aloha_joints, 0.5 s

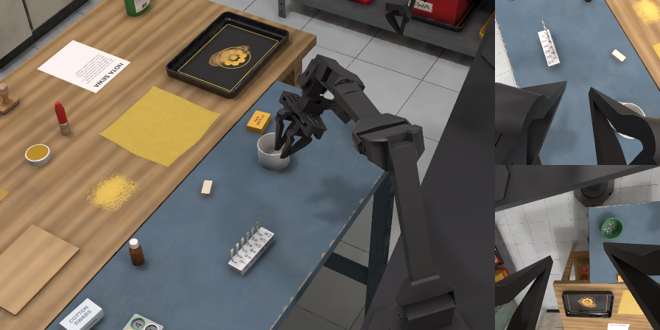R joints 50 8 77 -2 99 47, 311 -178 276, -1 -6 -100, -4 100 -6, 66. L joints 48 32 69 -31 89 -85, 453 188 155, 29 46 -84, 71 -69 -13, 30. Camera -65 1333 1377, 33 -62 -71, -91 -42 -6
[0.843, 0.553, 1.210, -0.546, 1.557, -1.483, 0.45, 0.876, 0.132, 1.338, -0.030, 1.729, 0.827, 1.00]

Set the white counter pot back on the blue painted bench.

done
